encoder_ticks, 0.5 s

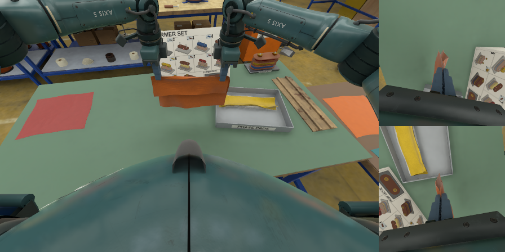R joints 91 24 -87 73 -91 93 -39, 554 -124 1088, 0 0 -100, -100 3 0, 2. L joints 100 21 -103 70 -78 84 -45, 561 115 1088, 0 0 -100, 100 -3 0, 2. Torso joints 502. Base. Head 0 55. Camera 102 0 1419, 57 0 -82, 0 -100 0
3078,2320,1055,2880,1015,3105,1604,2,3180,2287,877,2844,1157,3005,1540,2,502,0,0,2048,2047,2675

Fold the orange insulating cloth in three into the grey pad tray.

3078,2319,1054,2879,1015,3106,1605,3,3180,2289,877,2845,1156,3004,1540,3,502,16,-86,2025,2048,2675
